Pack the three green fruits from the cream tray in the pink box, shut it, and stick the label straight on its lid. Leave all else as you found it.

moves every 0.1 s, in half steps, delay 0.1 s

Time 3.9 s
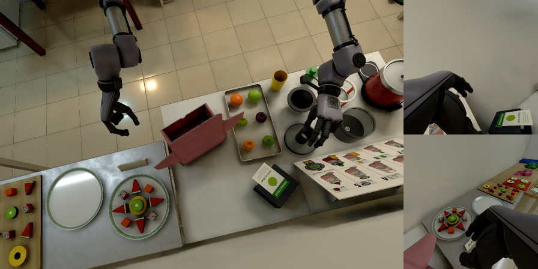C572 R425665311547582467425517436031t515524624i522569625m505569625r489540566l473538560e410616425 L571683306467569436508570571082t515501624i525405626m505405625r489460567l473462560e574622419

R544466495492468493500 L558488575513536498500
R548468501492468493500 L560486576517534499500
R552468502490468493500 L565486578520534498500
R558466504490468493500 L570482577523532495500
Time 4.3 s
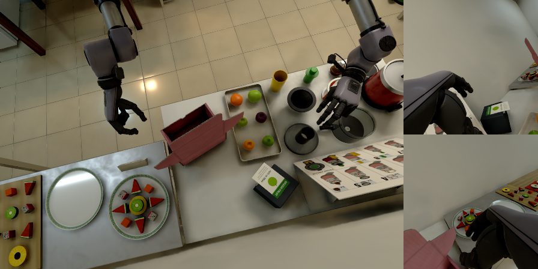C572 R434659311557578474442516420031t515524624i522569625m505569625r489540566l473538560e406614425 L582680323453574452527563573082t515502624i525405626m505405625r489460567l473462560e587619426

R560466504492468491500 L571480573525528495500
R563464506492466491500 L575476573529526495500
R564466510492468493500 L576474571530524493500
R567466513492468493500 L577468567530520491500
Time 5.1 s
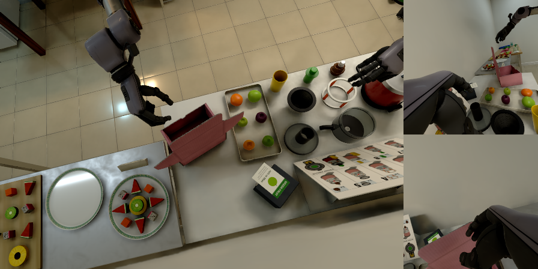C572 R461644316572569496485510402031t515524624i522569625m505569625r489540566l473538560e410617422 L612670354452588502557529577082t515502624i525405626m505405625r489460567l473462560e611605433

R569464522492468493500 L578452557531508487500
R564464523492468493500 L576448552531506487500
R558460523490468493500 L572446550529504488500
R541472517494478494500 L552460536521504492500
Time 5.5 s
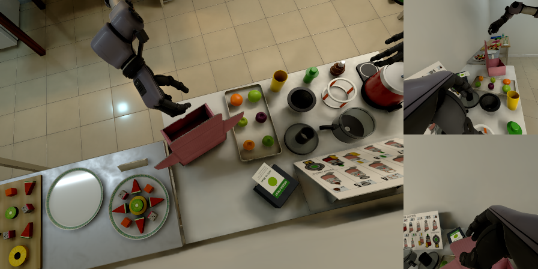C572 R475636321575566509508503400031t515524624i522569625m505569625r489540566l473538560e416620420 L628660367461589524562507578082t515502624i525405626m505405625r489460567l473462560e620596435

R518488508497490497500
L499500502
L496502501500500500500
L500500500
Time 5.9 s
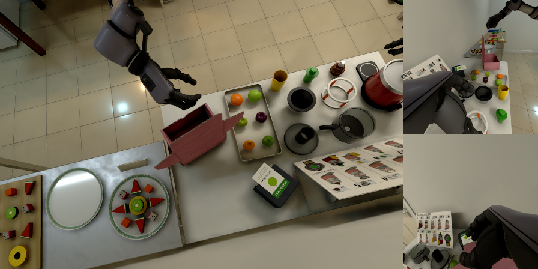C572 R480633324575564514518500402031t515524624i522569625m505569625r489540566l473538560e419621419 L635655372464587533564497577082t515502624i525405626m505405625r489460567l473462560e623592435

hold
hold
R500500500 B500499501
B501494503
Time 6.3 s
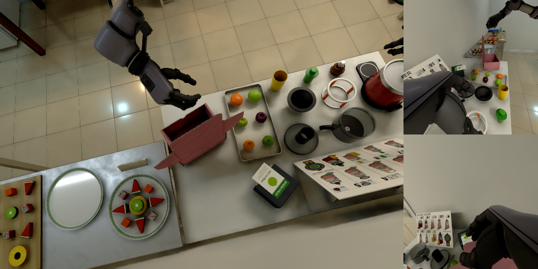C572 R480633324575564514518500402031t515524624i522569625m505569625r489540566l473538560e419621419 L635655372464587533564497577082t515502624i525405626m505405625r489460567l473462560e623592435

B502486506
B503477510
B504468514
B506460518
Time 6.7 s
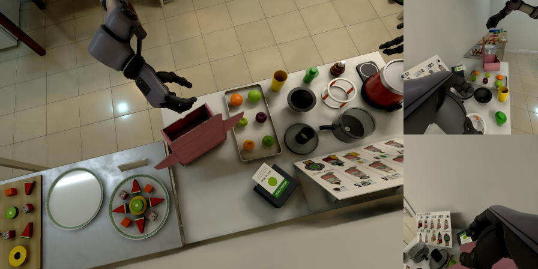C572 R476633321575564516520500402031t515524624i522569625m505569625r489540566l473538560e414621416 L630655373464587532562497578082t515502624i525405626m505405625r489460567l473462560e618592435

B507453521
B508446524
B509441527
B511435530
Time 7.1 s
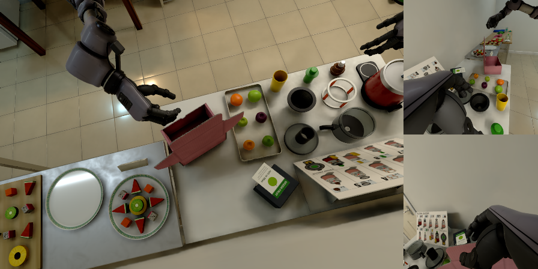C572 R465633313574564520526500404031t515524624i522569625m505569625r489540566l473538560e398621405 L615655374462587530557497582082t515502624i525405626m505405625r489460567l473462560e601592435

B511432532
B512428533
B512428532
B512427533
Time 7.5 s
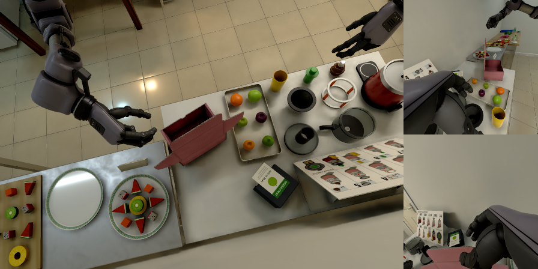C572 R449633299572564527535500406031t515524624i522569625m505569625r489540566l473538560e375621385 L593655373459587526549497587082t515502624i525405626m505405625r489460567l473462560e574592434

B512427534
B512426534
B511430532
B510433530
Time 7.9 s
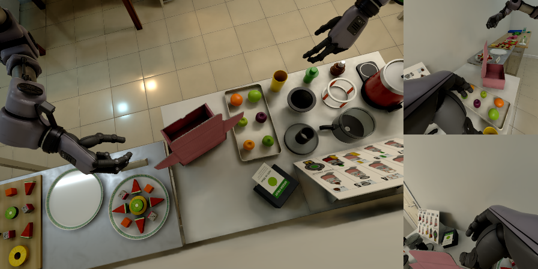C572 R433633283569564534544500410031t515524624i522569625m505569625r489540566l473538560e352621361 L570655370457587522541497591082t515502624i525405626m505405625r489460567l473462560e545592429

B510438528
B509442526
B508449524
B507454521
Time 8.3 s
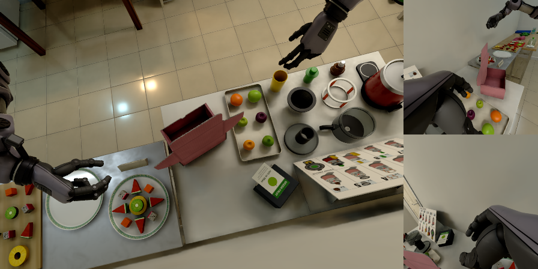C572 R422633269566564539551500414031t515524624i522569625m505569625r489540566l473538560e334621339 L551655367455588518533497594082t515502624i525405626m505405625r489460567l473462560e521592422

B506462517
B504470513
B503478510
B502487506
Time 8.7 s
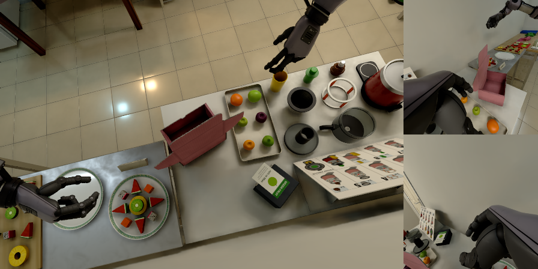C572 R415633259564564542555500416031t515524624i522569625m505569625r489540566l473538560e323621325 L540655363454587516529497596082t515502624i525405626m505405625r489460567l473462560e506592417

hold
R502500501
hold
hold
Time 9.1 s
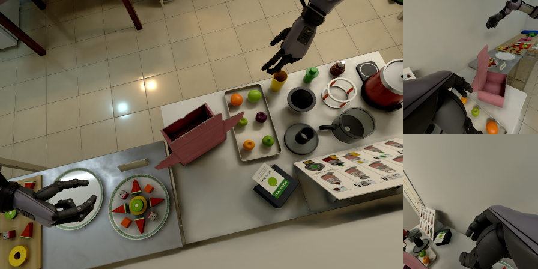C572 R415633258564564543555500417031t515524624i522569625m505569625r489540566l473538560e321621322 L539655363454587516528497596082t515502624i525405626m505405625r489460567l473462560e503592416

hold
R500502500 L500502500
R500508500e500508500 L500508500e500508500
R500520500e500522500 L500520500e500520500
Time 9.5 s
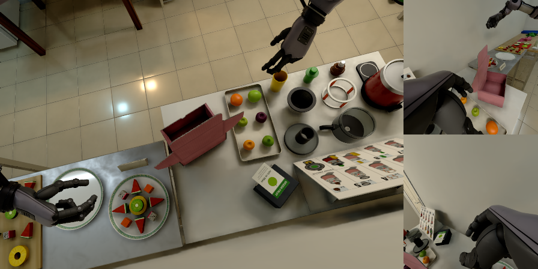C572 R415633258564564542555500417031t515524624i522569625m505569625r489540566l473538560e321621322 L539655363454587516528497596082t515502624i525405626m505405625r489460567l473462560e503593416

R500534500e500536500 L500534500e499534502
R500546500e500544500 L500546500e501544498
R500556500e501546503 L500556500e498552493
R500552500e501544504 L500554500e498550493
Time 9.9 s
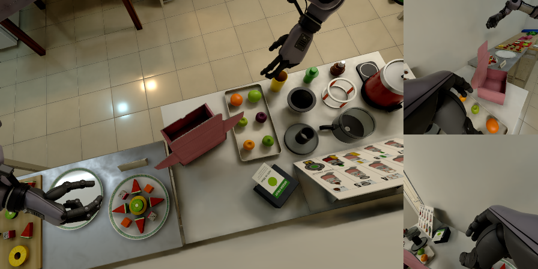C572 R415641258564564542555500417031t515524624i522569625m505569625r489540566l473538560e321627322 L539663363454587516528497596082t515502624i525405626m505405625r489460567l473462560e503599416

R500548500e501544503 L500548500e499546497
R500542500e500542500 L500542500e499542502
R500544500e500544500 L500544500e499544502
R500544500e500544500 L500544500e500544500
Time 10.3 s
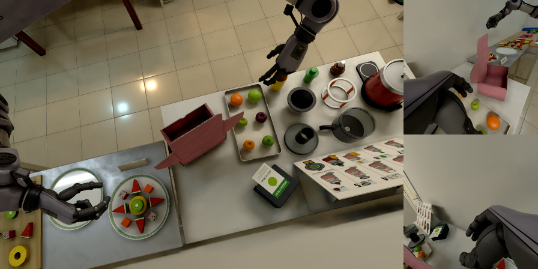C572 R415651258564564542555500417031t515524624i522569625m505569625r489540566l473538560e322636322 L539673363454587516528497596082t515502624i525405626m505405625r489460567l473462560e502609415

R500540500e500542500 L500540500e501540503
R500540500e500542500 L502540501e501540503
R500542500e500544500 L500542500e500542500
R500542500e500544500 L500542500e499542502
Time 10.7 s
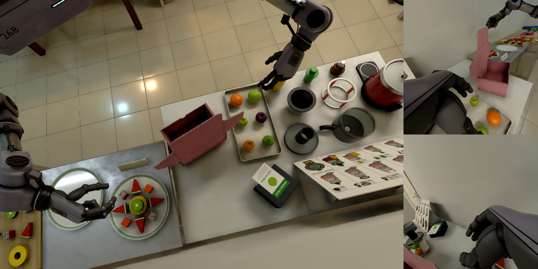C572 R415660258564564542555500417031t515524624i522569625m505569625r489540566l473538560e322645322 L539682363454587516528497596082t515502624i525405626m505405625r489460567l473462560e502617415

R500542500e500544500 L500542500e499542502
R500542500e500544500 L499544502e499544502
R500542500e498544499 L500542500e501542503
R500532500e497542497 L500532500e502536507
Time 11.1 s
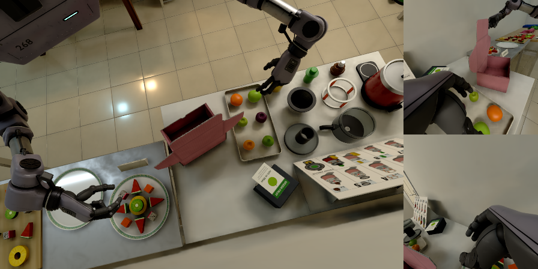C572 R415668258564564542555500417031t515524624i522569625m505569625r489540566l473538560e322654322 L538691363454587516528497596082t515502624i525405626m505405625r489460567l473462560e502626415

R500520500e497532495 L500520500e502526507
L500508500
hold
hold
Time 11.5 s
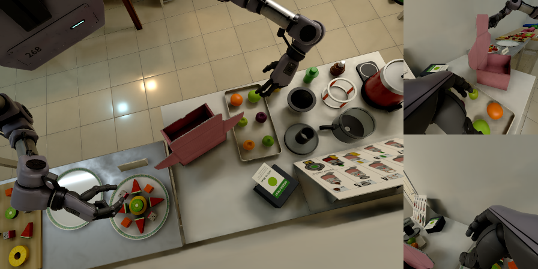C572 R415672258564564542555500417031t515524624i522569625m505569625r489540566l473538560e321660321 L538694363454587516528497596082t515502624i525405626m505405625r489460567l473462560e503632417

hold
hold
L496534501
L492568504500498500500
L486592504499496502500
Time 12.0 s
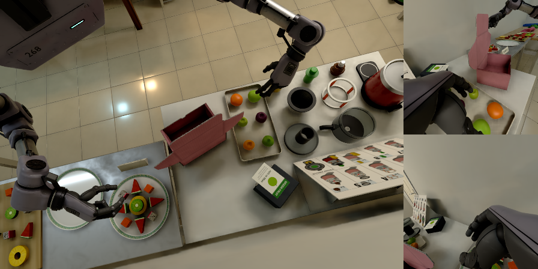C572 R415672258564564542555500417031t515524624i522569625m505569625r489540566l473538560e321660322 L539696363454588516528497596082t515502624i525405626m505405625r489460567l473462560e502633415

L488592505501496503500
L491562501
L496526501
hold
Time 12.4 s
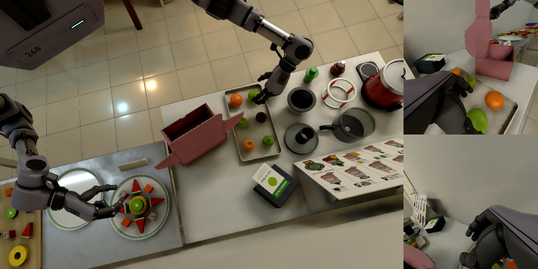C572 R415672258564564542555500417031t515524624i522569625m505569625r489540566l473538560e321660322 L536713364452586515526498597082t515502624i525405626m505405625r489460567l473462560e500640405

hold
hold
L501500498
L500512500t500496500i500502500m500504500
